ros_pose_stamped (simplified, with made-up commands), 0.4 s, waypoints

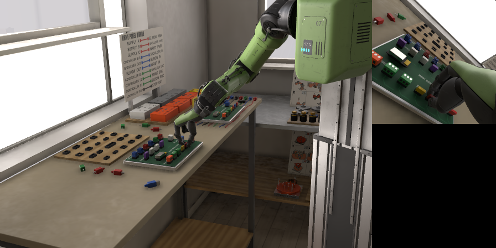R 280 -403 35, -7 -11 -99, 49 -87 6, 0, tips 14 39 123, 24 52 125, 7 54 125, -10 43 56. Base. Camera 1061 755 545, -54 -79 -30, -82 57 -4
pose: {position: {x: 0.2804, y: -0.4033, z: 0.0350}, orientation: {x: 0.965, y: 0.253, z: -0.048, w: 0.042}}
gripper: {position: 0.0000}
thumb: {thumb_x: 0.0142, thumb_y: 0.0386, thumb_z: 0.1234}
index: {index_x: 0.0236, index_y: 0.0525, index_z: 0.1250}
middle: {middle_x: 0.0073, middle_y: 0.0540, middle_z: 0.1252}
ring: {ring_x: -0.0098, ring_y: 0.0426, ring_z: 0.0558}
base: {forward: 0.0000, left: 0.0000, turn_left: 0.000}

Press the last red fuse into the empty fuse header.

pose: {position: {x: 0.2804, y: -0.4033, z: 0.0430}, orientation: {x: 0.966, y: 0.252, z: -0.049, w: 0.044}}
gripper: {position: 0.0052}
thumb: {thumb_x: 0.0143, thumb_y: 0.0352, thumb_z: 0.1236}
index: {index_x: 0.0237, index_y: 0.0559, index_z: 0.1251}
middle: {middle_x: 0.0076, middle_y: 0.0572, middle_z: 0.1255}
ring: {ring_x: -0.0098, ring_y: 0.0426, ring_z: 0.0557}
base: {forward: -0.0002, left: 0.0000, turn_left: 0.000}
